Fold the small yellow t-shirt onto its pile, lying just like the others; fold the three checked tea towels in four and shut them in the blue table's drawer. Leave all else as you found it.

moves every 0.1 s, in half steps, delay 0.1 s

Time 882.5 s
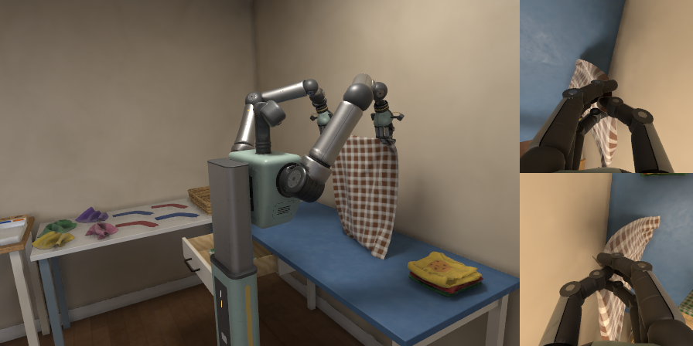C512 R642547631533591525428541445000t500501641i523496641m500515649r477497642e582501549 L594548693537591519574459553000t500498640i523506641m500486649r477504642e495500682

R516450500510510492500 L537448517509504490500
R516450500510510492500 L537450519509504490500
R514454501508508492500 L533454516508504492500
R512460503508506494500t500514491 L529460515506502493500
R508470502505506495500 L521470509506502493500r500503499
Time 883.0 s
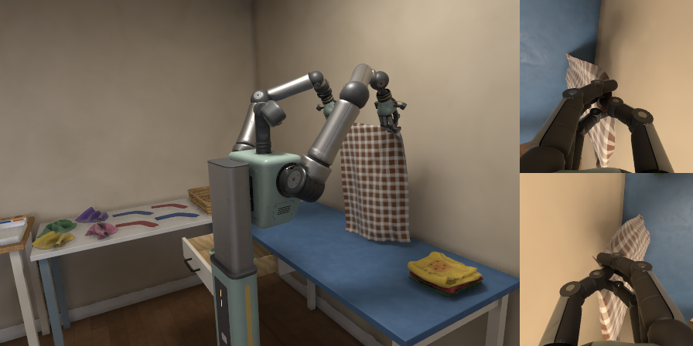C512 R647535631542586529427551455000t500501641i523496641m500515649r477497642e579500551 L605535698544586524573450547000t500498640i523506641m500486649r477504642e503499675

R504482499503504497500 L511482507
R500492500 L501492502
L498498500
hold
hold
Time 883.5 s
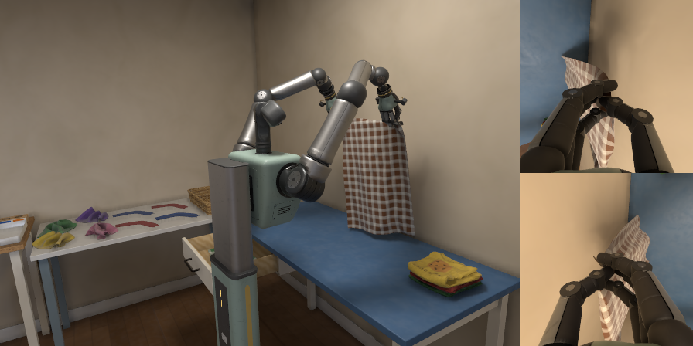C512 R649531632544585530427553457000t500501641i523496641m500515649r477497642e578499552 L607532699546585525572447545000t500498640i523506641m500486649r477504643e504499674

hold
L496498499
R496500499 L496498501
hold
hold
